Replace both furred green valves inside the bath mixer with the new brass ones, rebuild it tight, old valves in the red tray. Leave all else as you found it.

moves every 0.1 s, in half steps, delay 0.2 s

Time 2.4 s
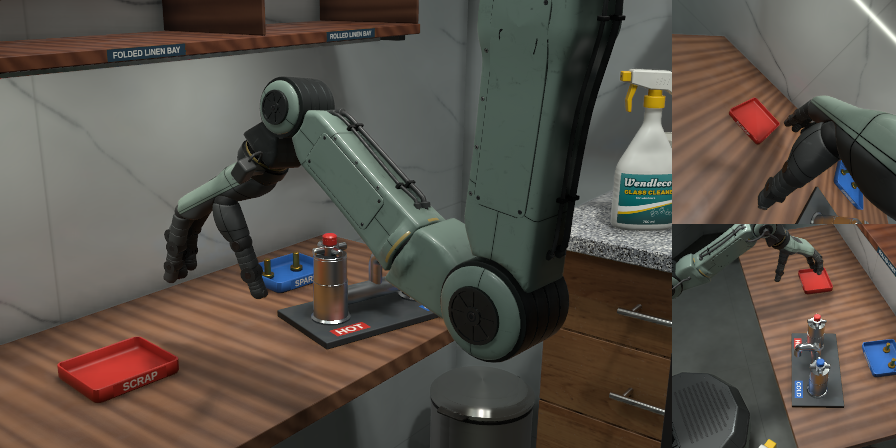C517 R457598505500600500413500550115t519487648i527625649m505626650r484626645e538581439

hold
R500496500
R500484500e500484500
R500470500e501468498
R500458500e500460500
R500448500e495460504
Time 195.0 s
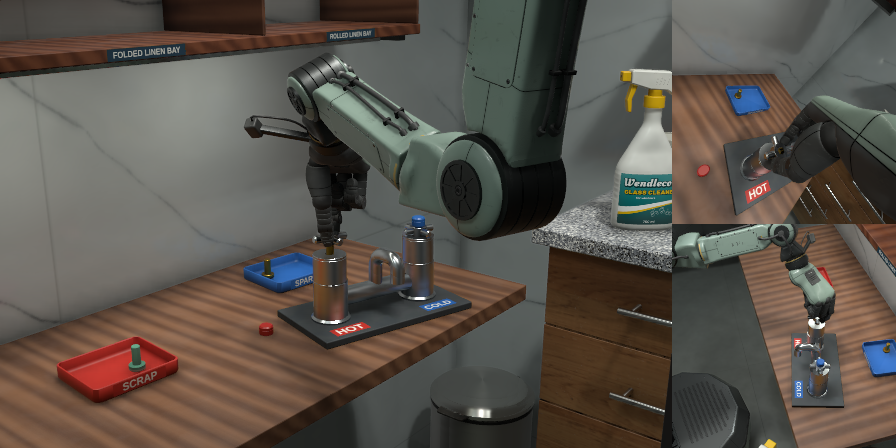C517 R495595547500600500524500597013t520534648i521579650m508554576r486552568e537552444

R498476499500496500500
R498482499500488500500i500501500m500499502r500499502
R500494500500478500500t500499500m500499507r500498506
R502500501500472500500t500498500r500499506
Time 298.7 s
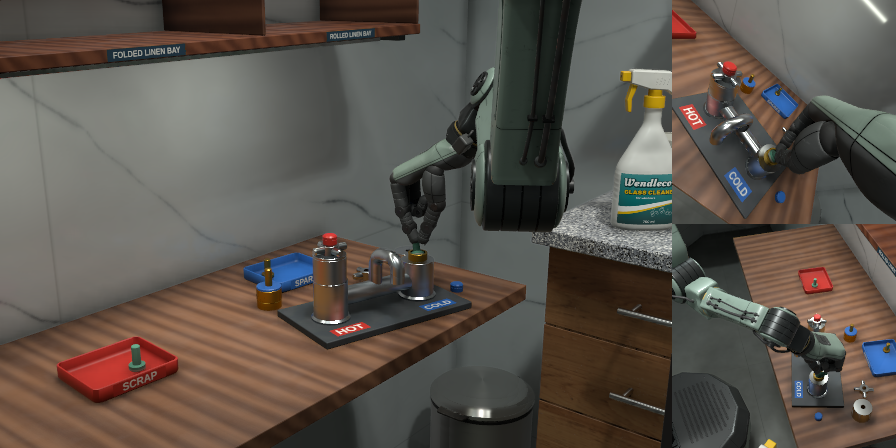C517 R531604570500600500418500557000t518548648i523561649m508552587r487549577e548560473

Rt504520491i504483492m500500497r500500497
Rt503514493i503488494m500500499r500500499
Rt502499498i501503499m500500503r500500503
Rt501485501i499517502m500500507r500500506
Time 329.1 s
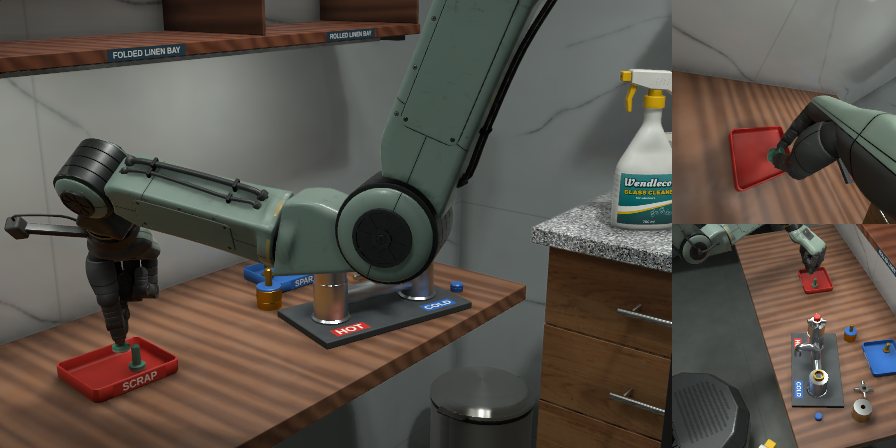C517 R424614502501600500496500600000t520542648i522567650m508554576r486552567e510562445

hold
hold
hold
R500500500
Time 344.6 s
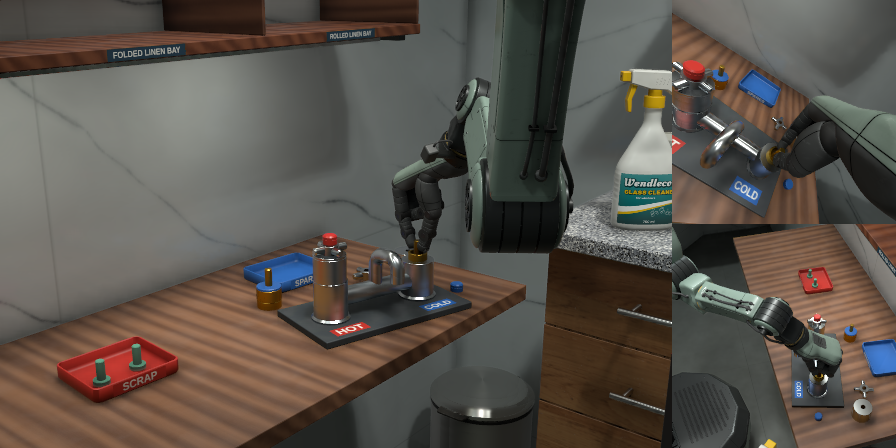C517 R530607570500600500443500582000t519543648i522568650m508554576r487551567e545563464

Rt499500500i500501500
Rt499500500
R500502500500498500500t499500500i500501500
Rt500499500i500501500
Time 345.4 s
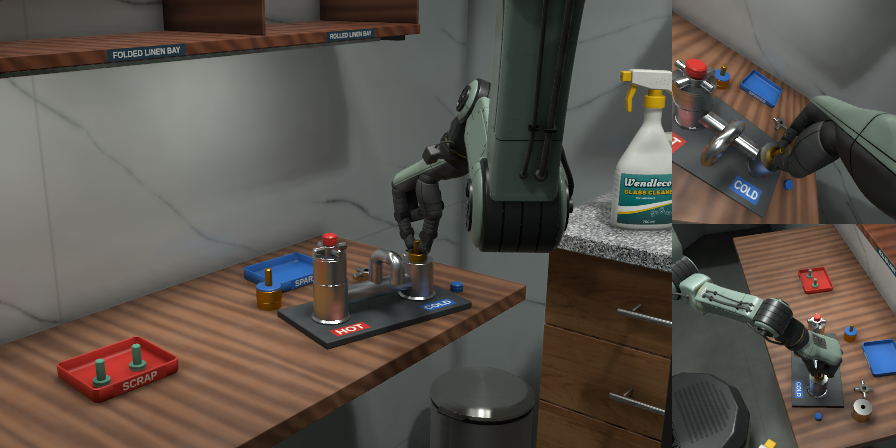C517 R530607570500600500441500581003t519540649i522571651m508554576r487551567e545563464

R500470500m500500505r500499507
R499482502m500500504r500499506
Rm500500503r500499504
Rr500499502
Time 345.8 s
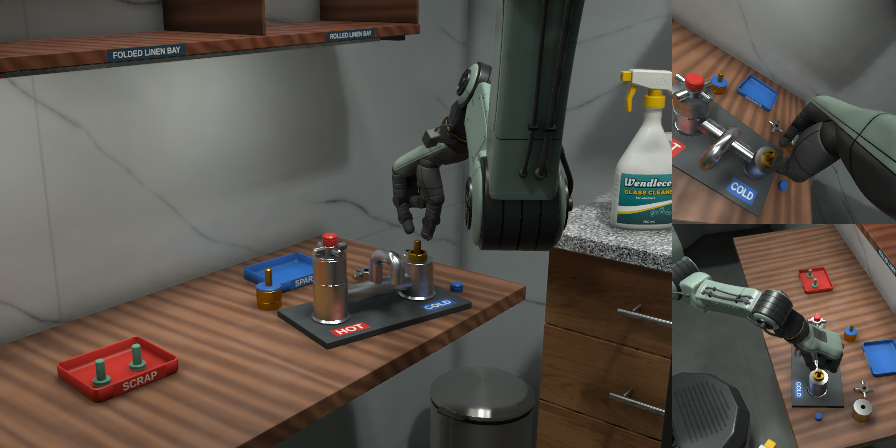C517 R531600570500600501442500582009t519536648i521576650m508552584r487550575e545563465

Rm500500503r500499501
hold
Rt500495502i500507502m499500507
Rt500480503i499523502m498506527
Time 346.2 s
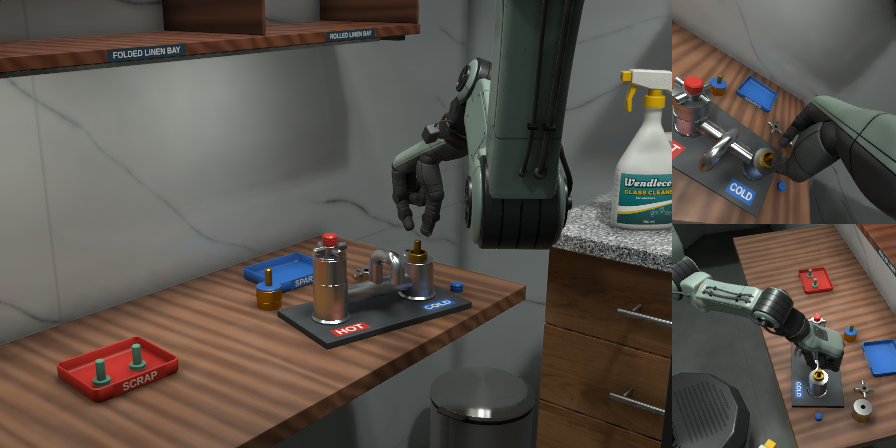C517 R530599571500600500442500582009t519536648i521576650m508552587r487548579e545562465

Rt500464502i506538501m498533552
Rt500459498i506537498m499561552
Rt501470496i509526496m502561532
Ri506512497m502543509
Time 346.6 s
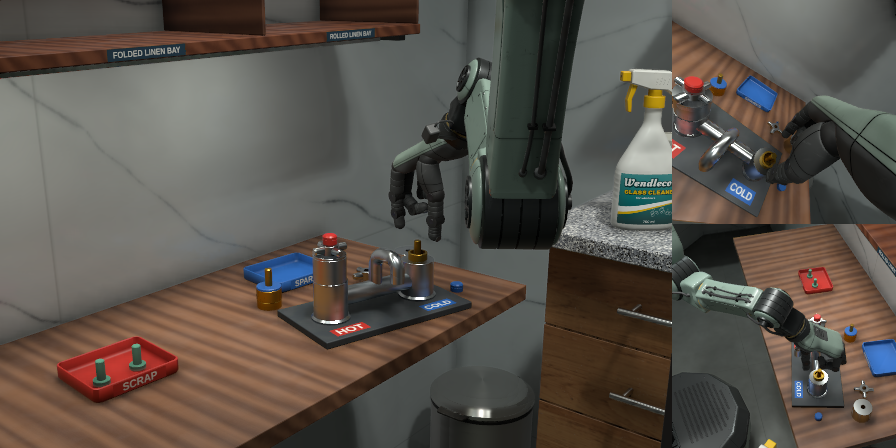C517 R530599571500600500442500582060t519509652i523607653m507568631r487548579e545562465

Rm502520501
hold
R497500498t500501500i500499500m500497500
R482496498t500505501i500495500m500492499
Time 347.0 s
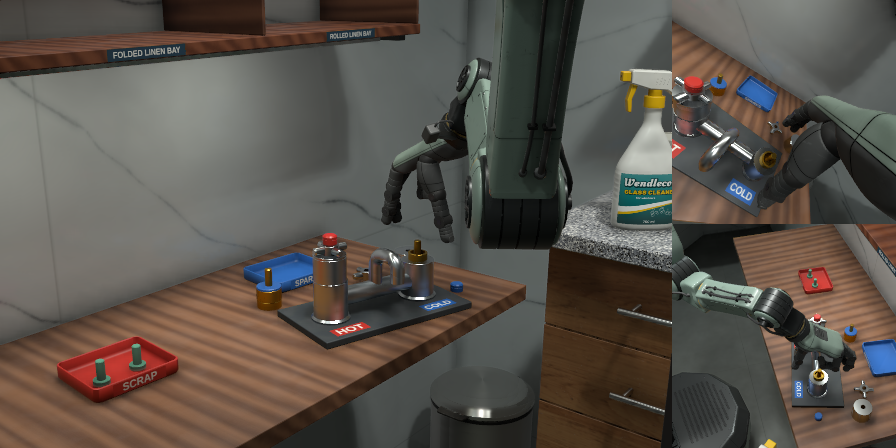C517 R530599571500600500442500582115t520487648i530623650m508624650r487548579e545562465

R465494499500496500500t500508501i500493500m500489500
R443490496500492500500t500510501i501494499m500490500
R422486495500490500500t499510500m500489500
R413484494500490500500t499510500i500495499m500489500
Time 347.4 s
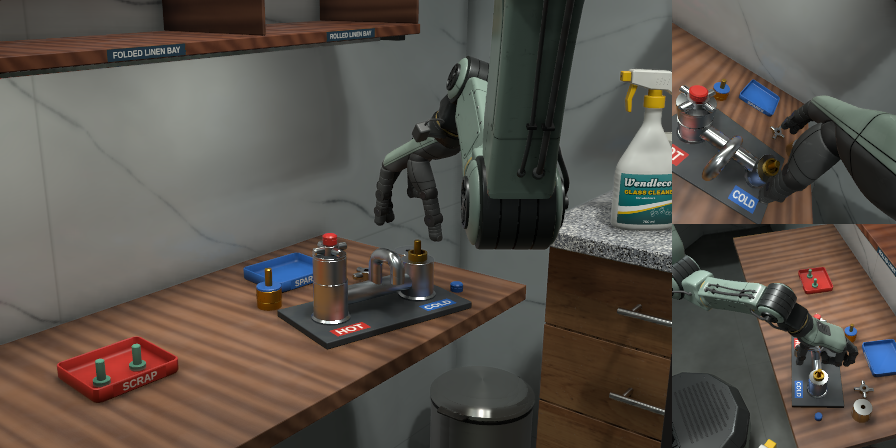C517 R525599570500600500440500580102t520494649i530615652m508615650r487548579e544562465

R409484493499490502500t500511500i500493500m500489500
R408484495499488502500t500511500i500490500m500489500
R408486495500488500500t500511500i500490500m500489500
R406490494500488500500t500510500i500490500m500495500
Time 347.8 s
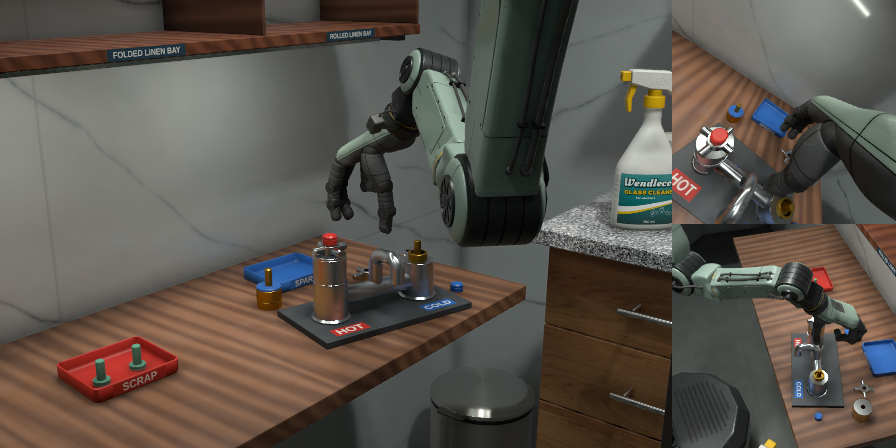C517 R505595569500600500434500575078t519507649i531607650m508602650r487548579e540562467

R409498493499488502500t500508500i500490500m500496500
R413516494501490503500t500501500i500500499m500497500
R422540495502490501500t500505499i500499499m500494499r500500498
R436556496502492501500t500500499i500497500m500499500r500500501
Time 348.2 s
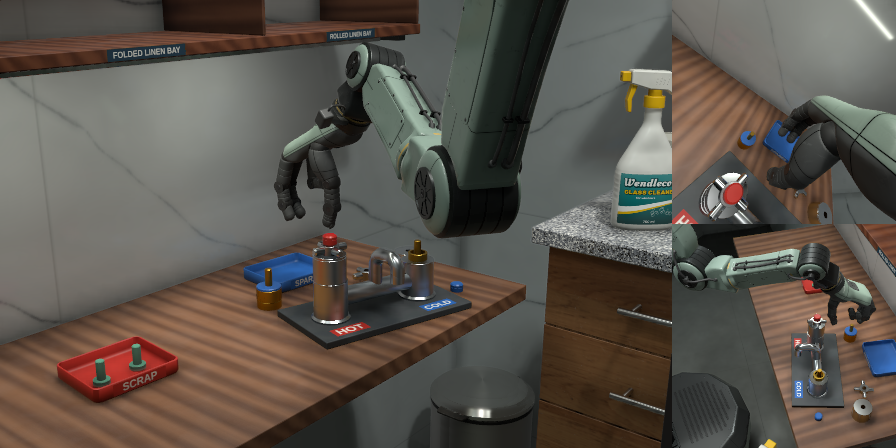C517 R485594568501600500428501569056t519519649i531594650m508593650r487548579e533560471

R449560498501494503500i500498500r500500501
R466550497501496503500t500504500i500497500m500499500r500501500
R478534497502498501500t500499501i500499500m500501500r500501500
R491518499t500504500i500498500m500499499r500500499
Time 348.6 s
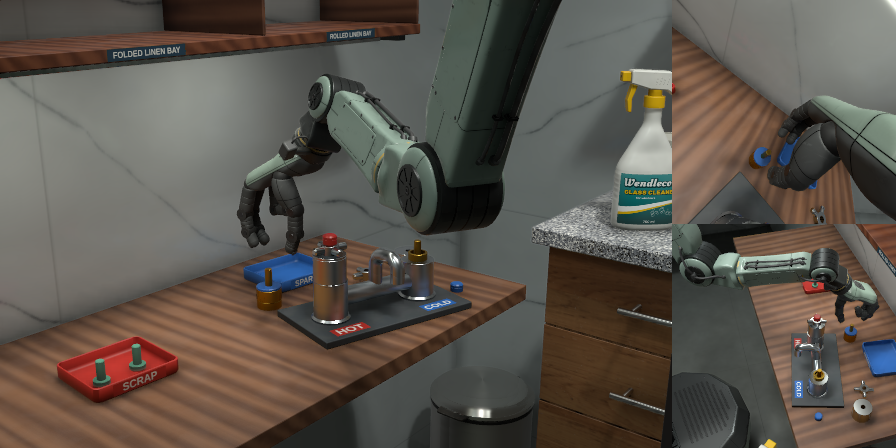C517 R471606566500600499424501565054t519519648i531593650m508591650r487548580e529559471

R498506499t500499500i500499500m500502500r500499501
hold
hold
hold
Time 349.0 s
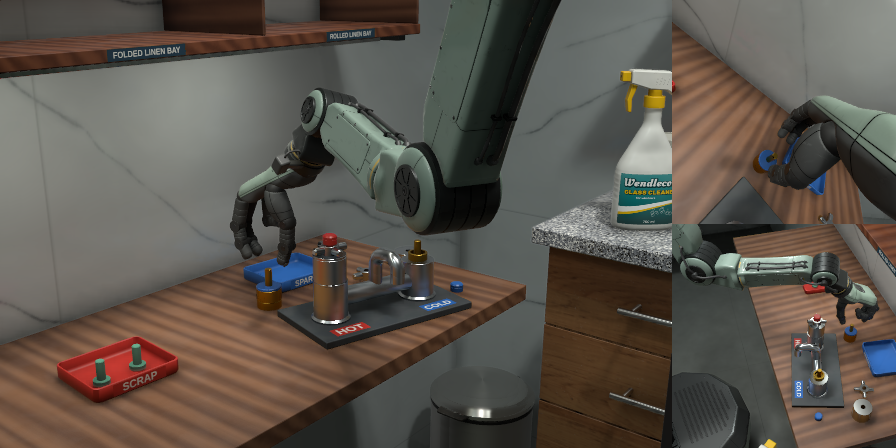C517 R469609566500600500423500564051t519522648i531591650m508591649r487548579e528559471

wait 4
R499514502
R501530503
R502538501500498500500
R502540501
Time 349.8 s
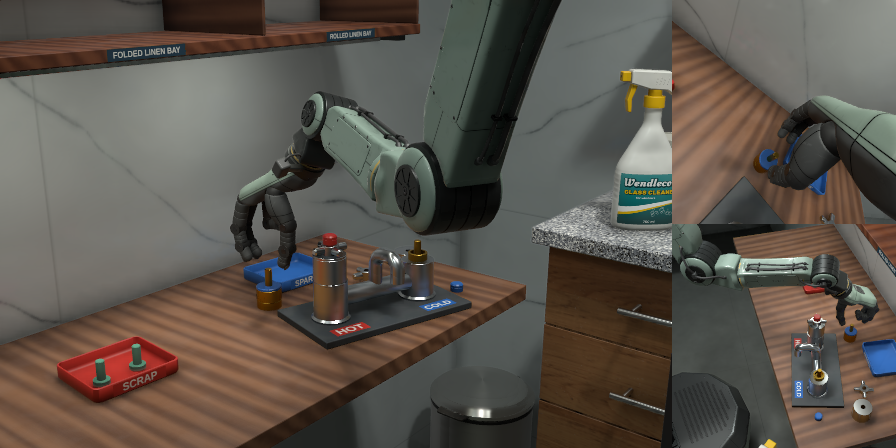C517 R469612566500600500423500564052t519521648i531591650m508592650r487548580e528559471

R500538500
R500534500
R500530500
R500526500
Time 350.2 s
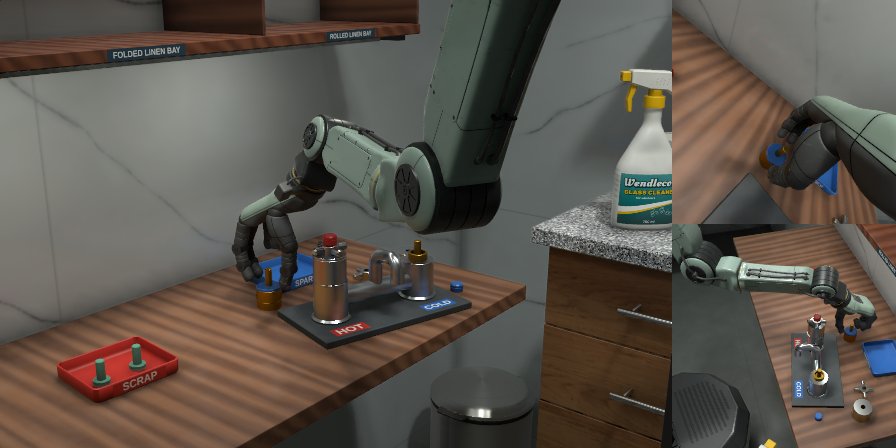C517 R469620567500600500423500564052t519521648i531591650m508592650r487548580e528559472

R501516498
R500504500500500500500
hold
hold
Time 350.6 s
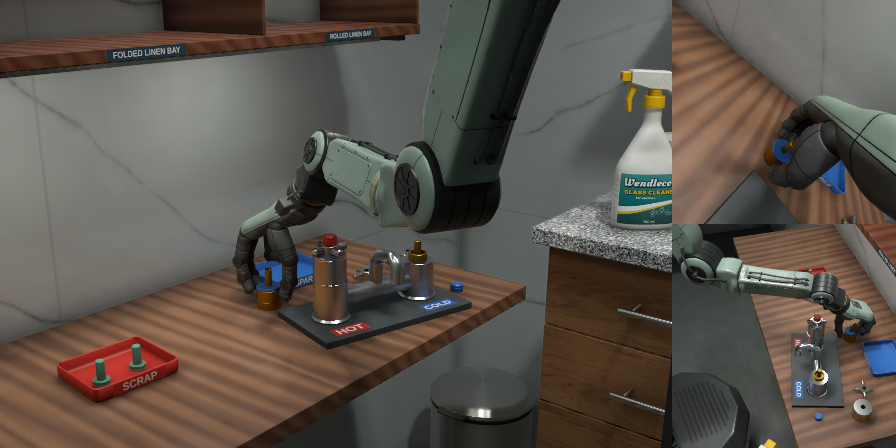C517 R469625567500600500423500564052t519521648i531591650m508592650r487548580e528559472

Rt500503500i500497500m500497500
Rt500505500i500495500m500495500
hold
Rt500504500i500495500m500495500
Rt500503500i500496500m500495500
Rt500503500i500496500m500495500
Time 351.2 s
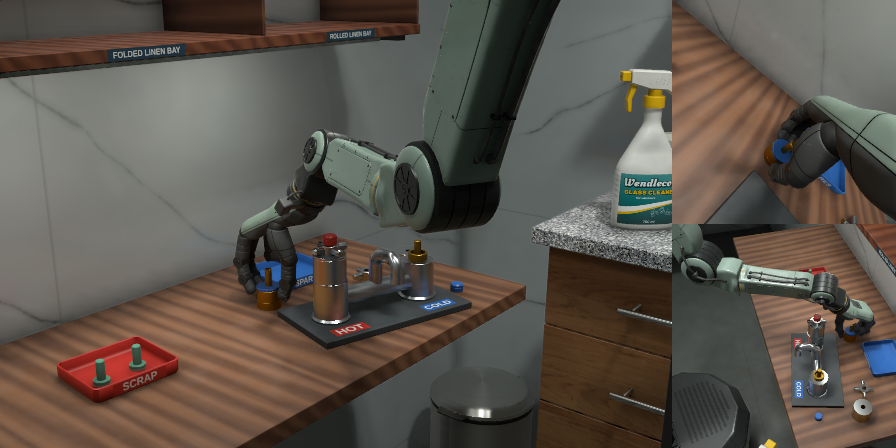C517 R469625567500600500423500564044t520525648i531587650m508588650r487548580e528559472

Rt500503500i500496500m500495500
Rt500503500i500495500m500495500
Rt499500500i500499500m500499500
Rt501509498i499496499m500497498r500501498
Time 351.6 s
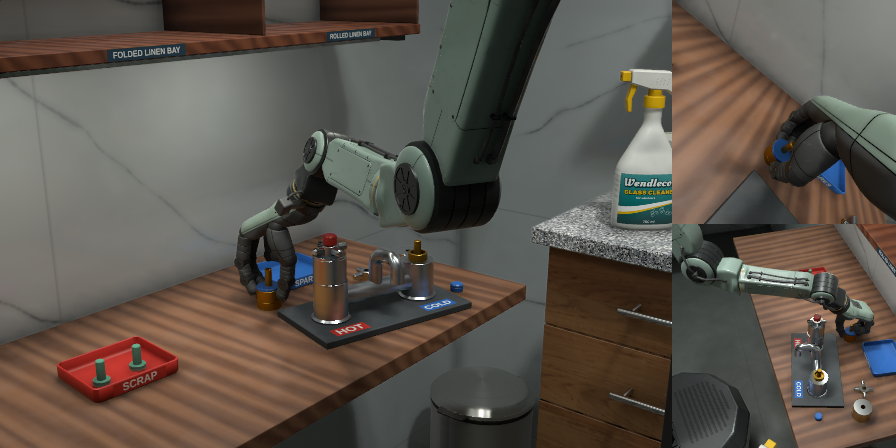C517 R469625567500600500423500564036t520527648i531583650m508582650r487548580e528559472

Rt502520496i499493498m499493497r500500496
Rt503526493i499489497m499489496
Rt502524494r500500496
Rt502524493i498487496m500488496r500500497
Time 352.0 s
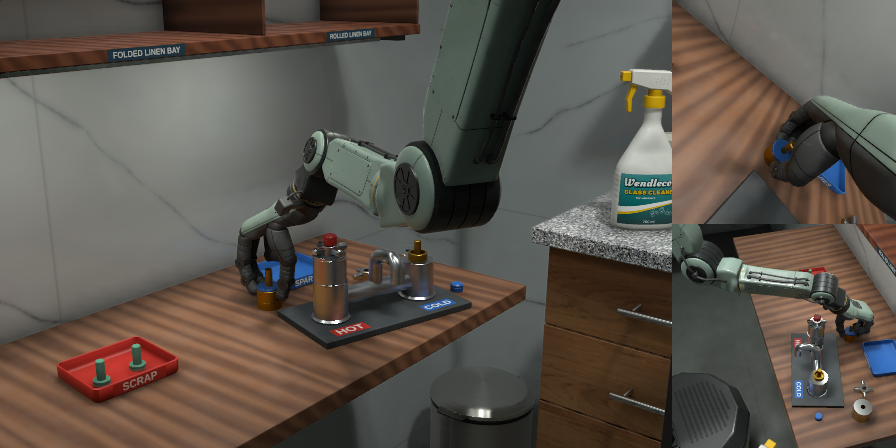C517 R469625567500600500423500564033t520529648i531581650m508581649r487549578e528559472

Rr500500497
Ri498487497m500488496r500501497
Rr500501497
R501494498
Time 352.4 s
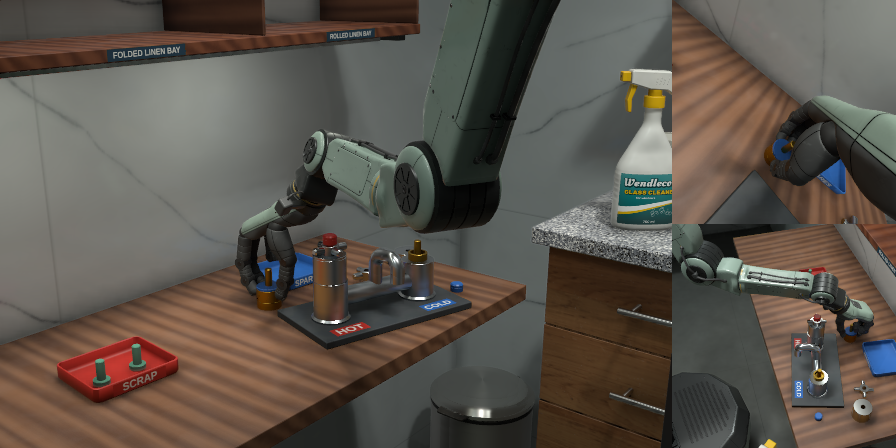C517 R469625567500600500423500564031t520530648i531581650m508580649r487548574e528559472

R500480500r500501497e500482500
R500466500e499464502
R500456500e499456502
R501460498t501524493r500501498e500458500
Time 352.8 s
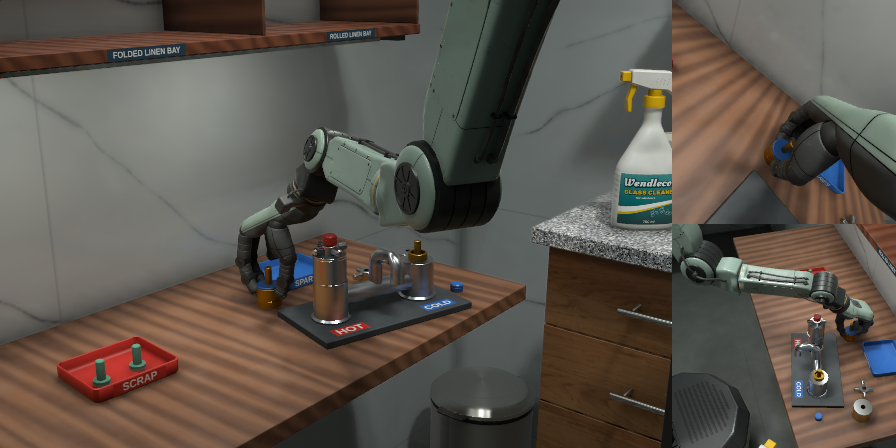C517 R469623567500600500423500564031t520530648i531581650m508580649r487550570e528558472

R500472500e500470500
hold
R500498500
hold
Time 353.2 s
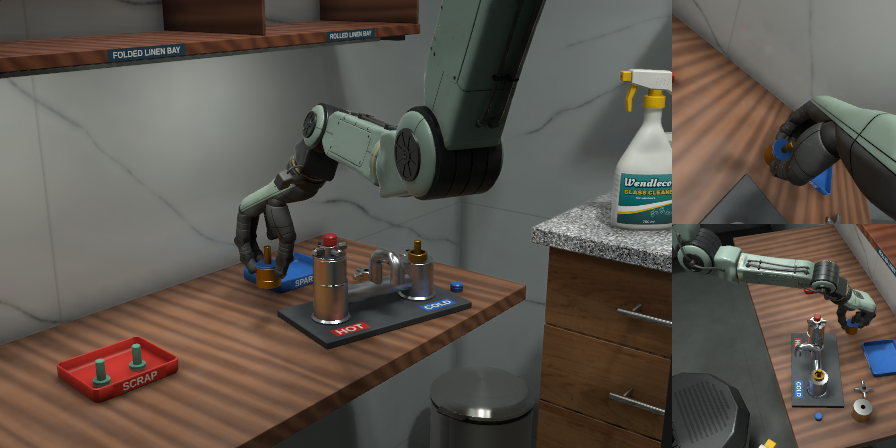C517 R469615567500600500423500564031t520530648i531581650m508580649r487551567e528549472

hold
R516488501500488500500
R535478501500474500500
R555468503500460500500
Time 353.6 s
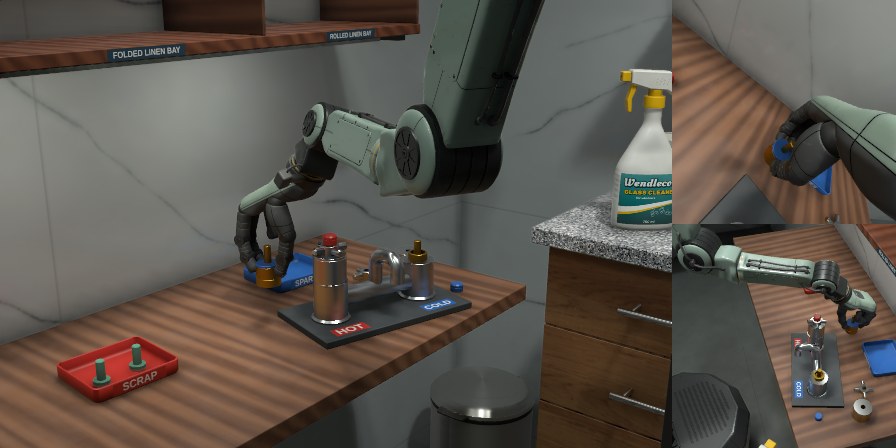C517 R469615567500600500423500564031t520530648i531581650m508580649r487551567e528549472

R572462504500448500500
R579456506500442500500
R582454506497440501500
R582452506497440501500
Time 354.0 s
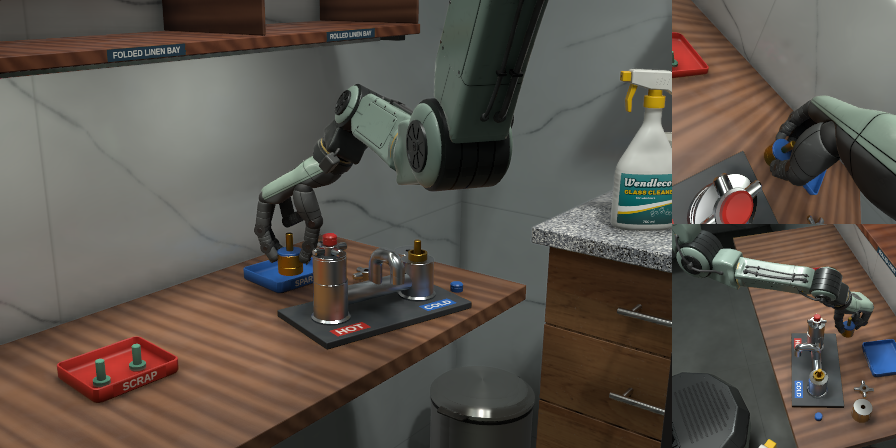C517 R481609567500600501408500539031t520530648i531581650m508580649r487551567e532548476

R582452506498440499500
R582454506498438499500
R583458504497438498500
R583474504498440496500
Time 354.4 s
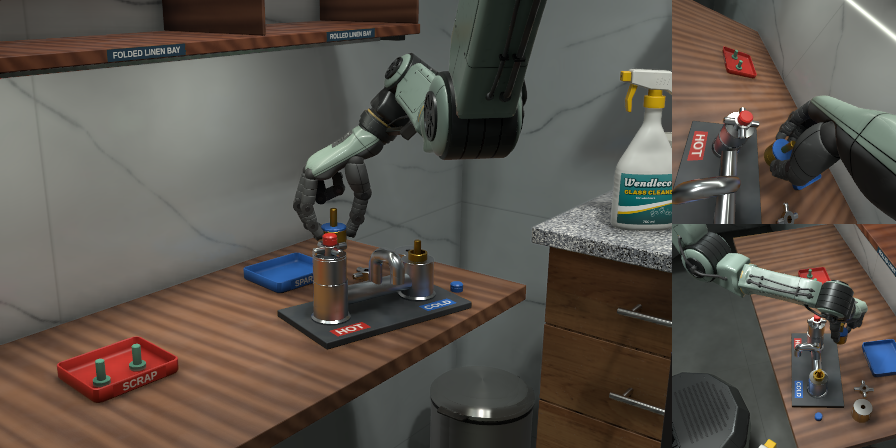C517 R499599568499600501400499494031t520530648i531581650m508580649r487551567e537541489

R582490506499440497500
R579504504498440499500
R574510503497444498500
R558508502497456498500
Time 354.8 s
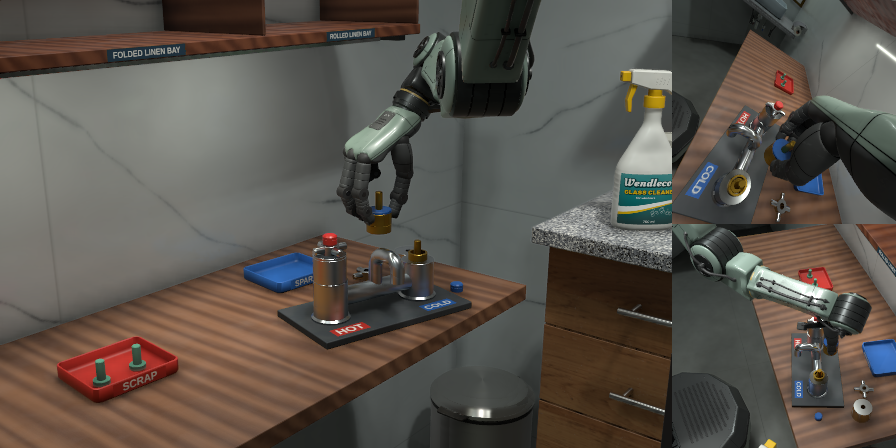C517 R517593569500600501414500449031t520530648i531581650m508580649r487551567e542531503

R539504502499472497500
R520502499501486498500
hold
R501500498499498497500
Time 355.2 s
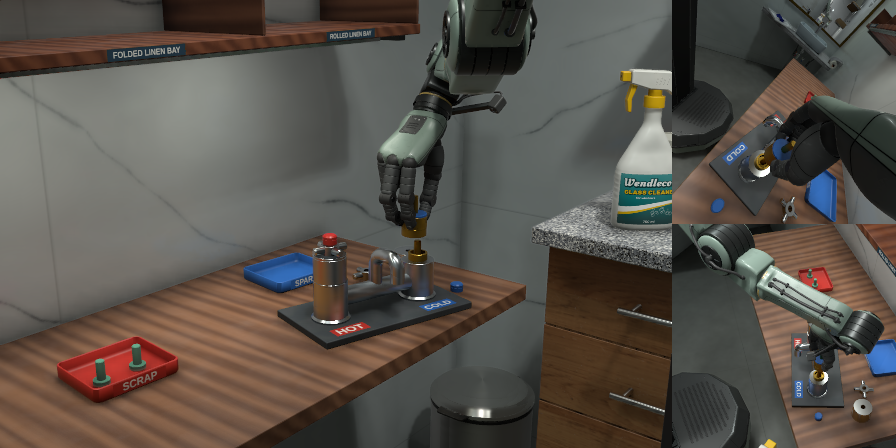C517 R530596570499600500435499424031t520530648i531581650m508580649r487551567e544521513

R500500500
hold
hold
hold
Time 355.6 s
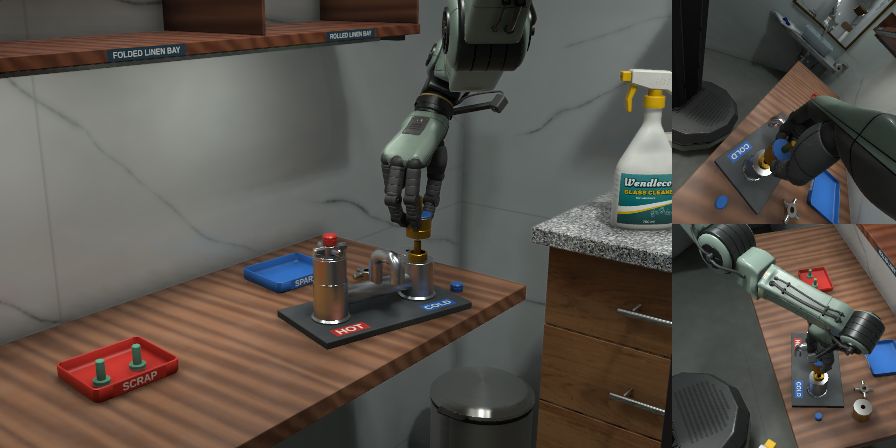C517 R531596570500600500437500422031t520530648i531581650m508580649r487551567e544520513

hold
hold
R500504500
R500510500
R500520500
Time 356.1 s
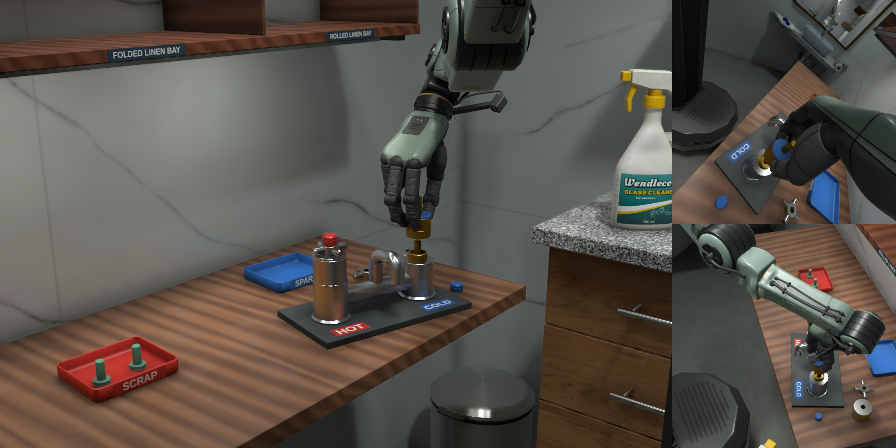C517 R531596570500600500437500422031t520530648i531581650m508580649r487551567e544520513

R500528500
R499524497
R501516498
R500512500
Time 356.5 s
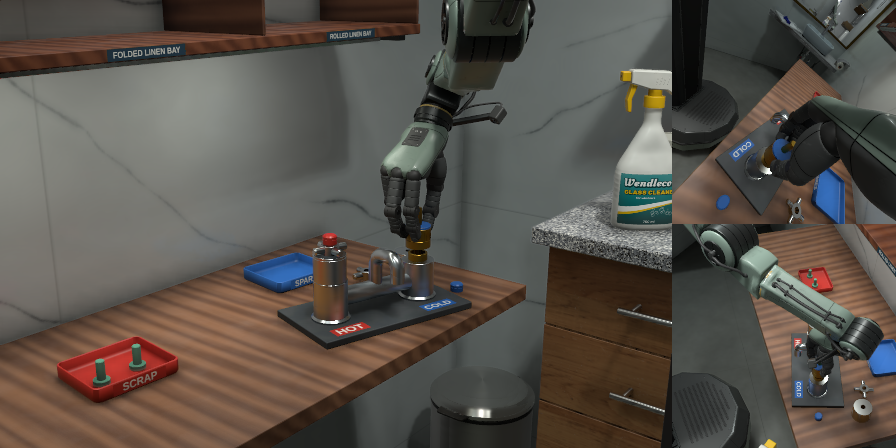C517 R531601570500600500437500422031t520530648i531581650m508580649r487551567e544517515

R499508502502502501500
R500504500
R501504498500500500500
hold
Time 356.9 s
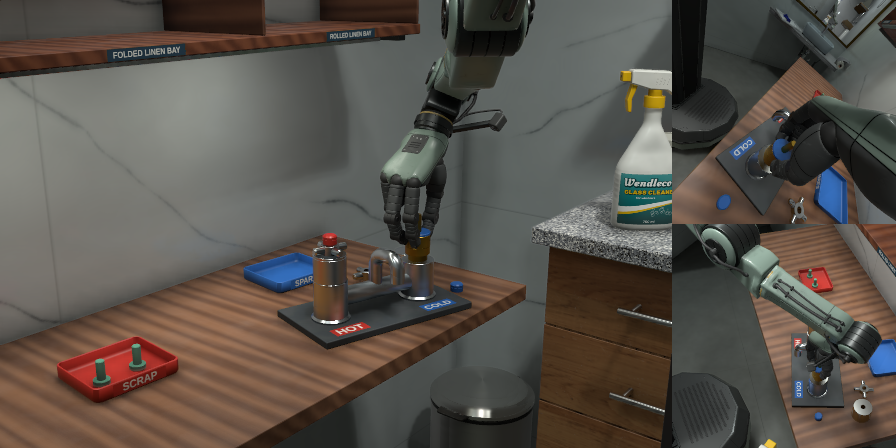C517 R530603570500600500436500423031t520530648i531581650m508580649r487551567e544516517

hold
R498504499
R500508500500504500500
R500506500500520500500
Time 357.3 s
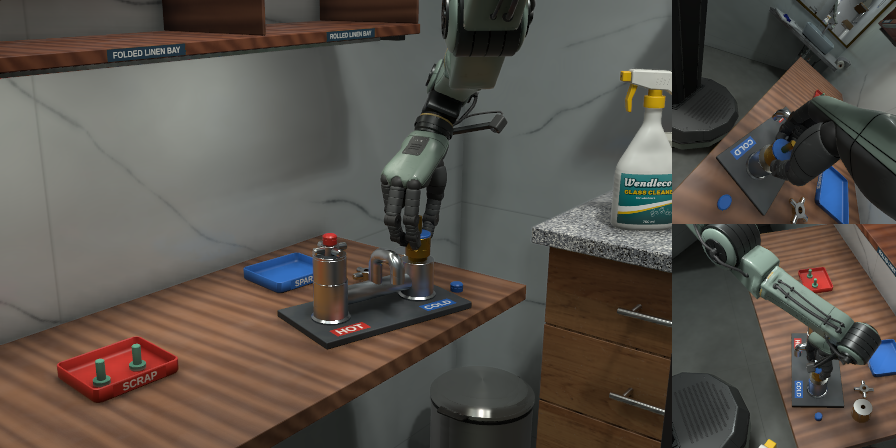C517 R531604570500600500436500423031t519530648i531581650m508580649r487551567e545516517

R499504497500538500500
R499504497500552500500
R501504498500558500500
R501504498500564500500
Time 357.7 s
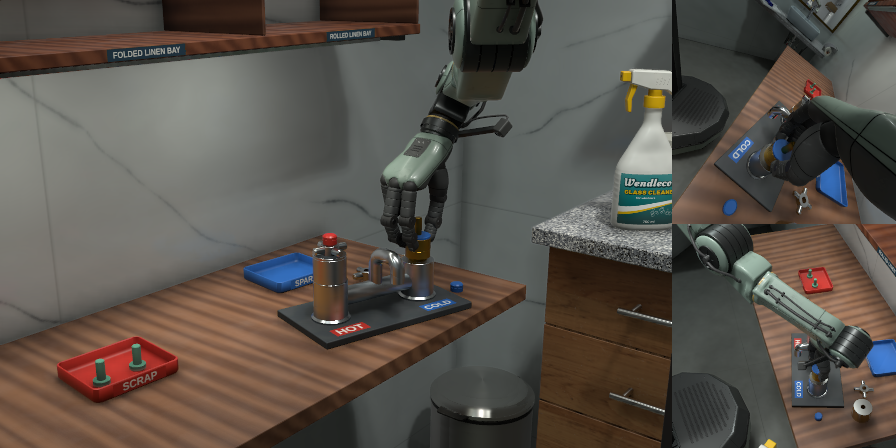C517 R531605570500600500422500437031t519530648i531580650m508580649r487551567e546520513

R501504498502570501500
R499504497502576501500
R499504497500578500500
R500504500500580500500
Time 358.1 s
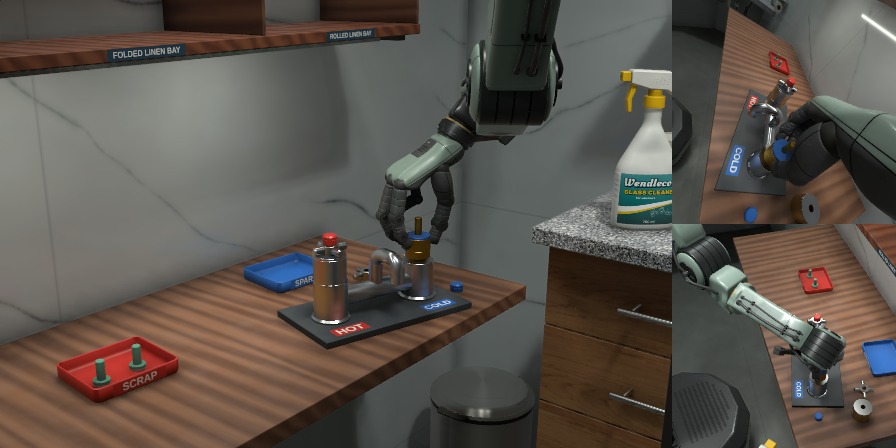C517 R531605570500600500402500482031t519530648i531580650m508580649r487551567e550534498

R500504500500580500500
R499504497502580501500
R499504497502578501500
R501504498500576500500
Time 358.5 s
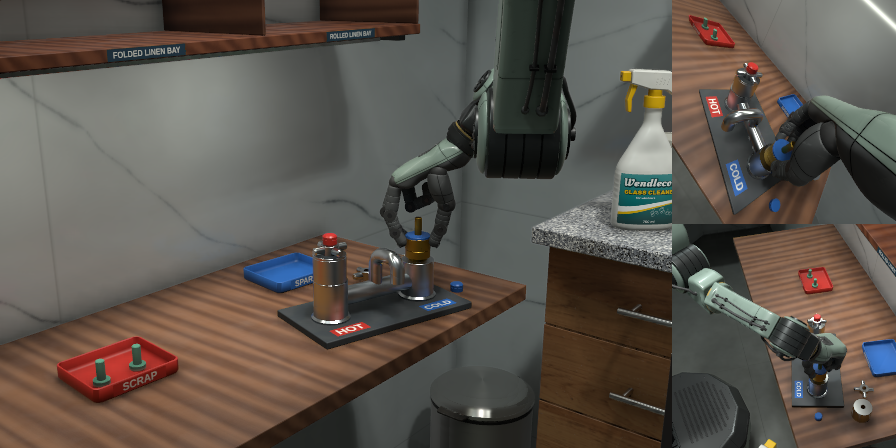C517 R530605570500600499409500541031t519530648i531580650m508580649r487551567e549546480

R501504498501570498500
R499504497501566498500t504524493i497487496r500501500
R499504497500562500500
R501504498500558500500
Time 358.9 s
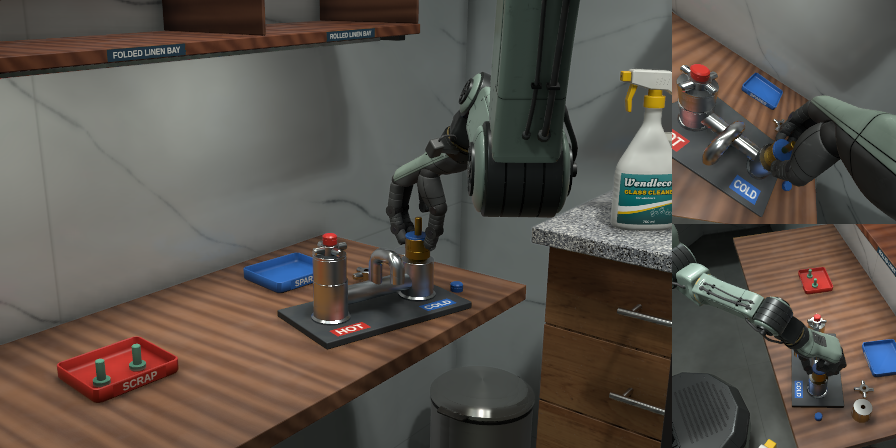C517 R530605570500600500444500583031t518530648i531580650m508580649r487551567e545553464

R499504497501558498500
R498504499501558498500
R498504499500556500500
R501502498500554500500
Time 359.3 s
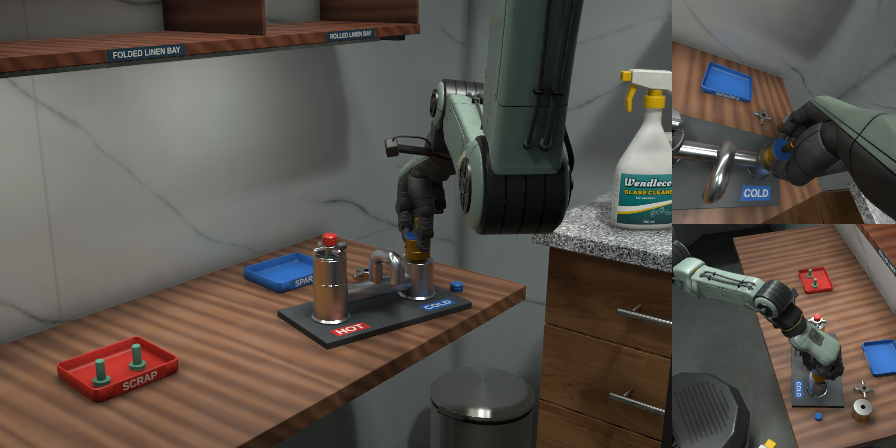C517 R531605570500600500486500599031t520530648i530581650m507580649r487552567e542555456

R501504498498556499500
R498504499498556499500
R498504499500558500500
R498504499500562500500
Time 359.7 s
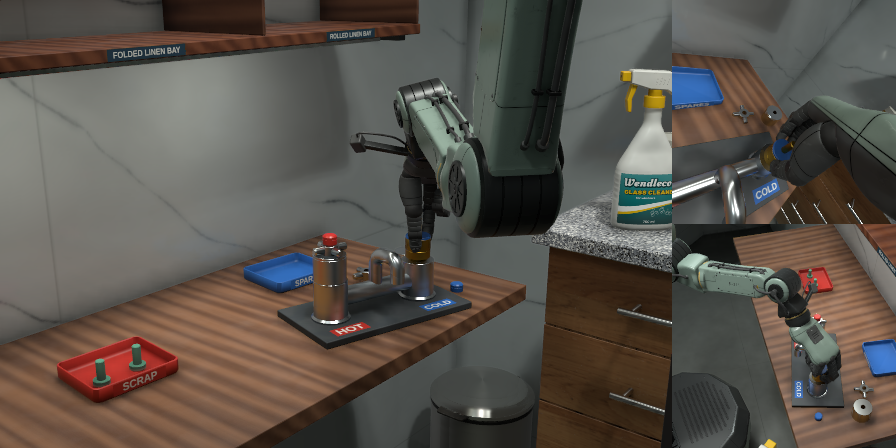C517 R531605570500600500528500596031t520530648i530581650m507580649r487552567e540555455

R498504499498566499500
R500504500498570499500
R500504500498574499500
R498504499498576499500
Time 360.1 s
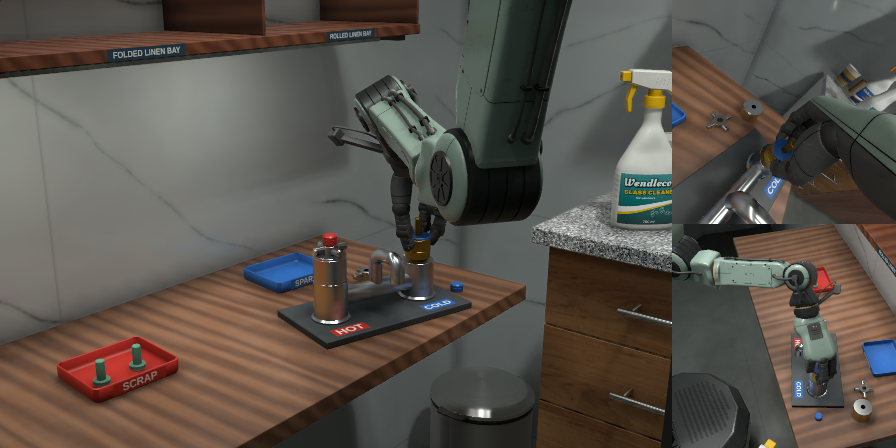C517 R531605570500600500569500572031t520530648i530581650m507580649r487552567e536554461

R498504499498580499500
R500504500497580501500t501524493
R500504500497580501500
R500504500498580499500
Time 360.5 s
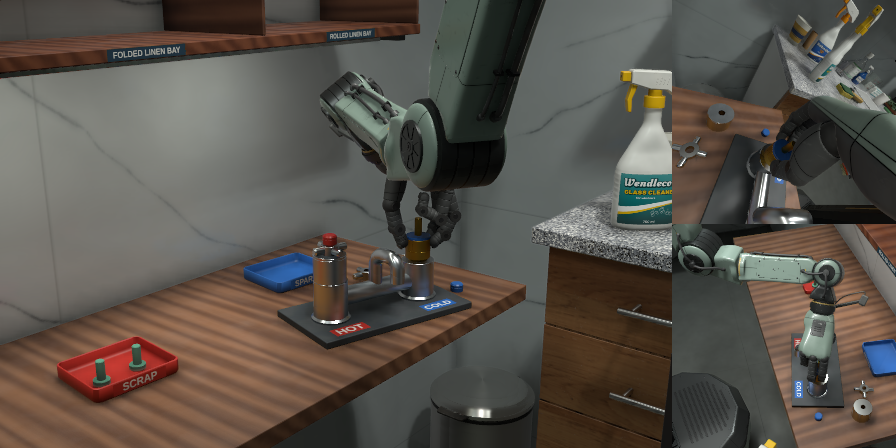C517 R531605570500600501598500522031t520530648i530581650m507580649r487552567e529548475

R498504499497580501500
R499504497499576502500
R499504497499570502500
R499502497497564501500
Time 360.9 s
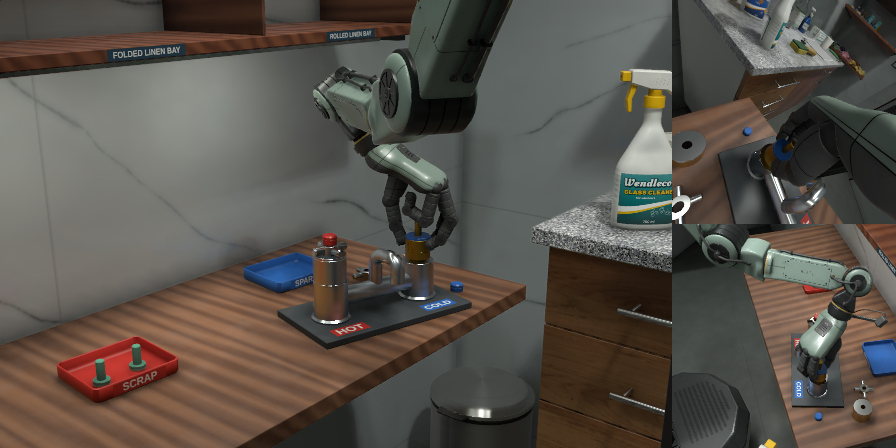C517 R531605570500600501593500462031t519530648i530580650m507580649r487552567e524536494

R501502498497554501500
R499502497499536502500
R499502497499518502500
hold
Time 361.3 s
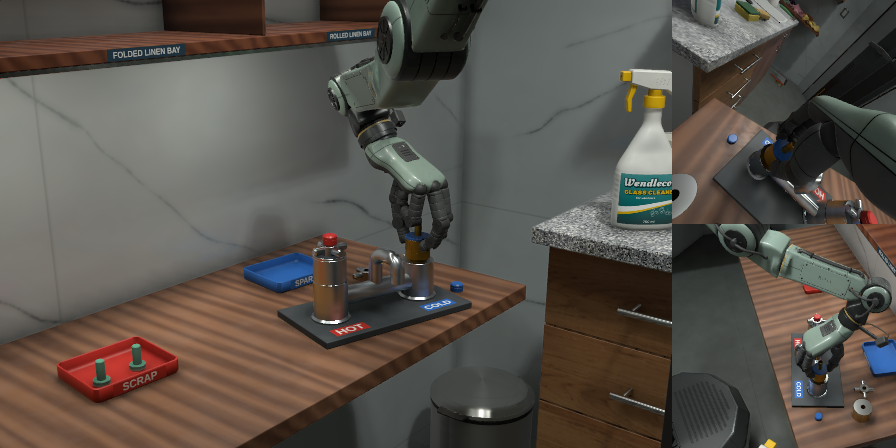C517 R531605570501600500568500427031t519530648i530580650m507580649r487552567e524522509

hold
Rt502521495i499489497m501491497
R498504499500498500500t501509498i499495499m500496499
Rt499500500i499500500m499500500
Rt499499500i499501500m499501500
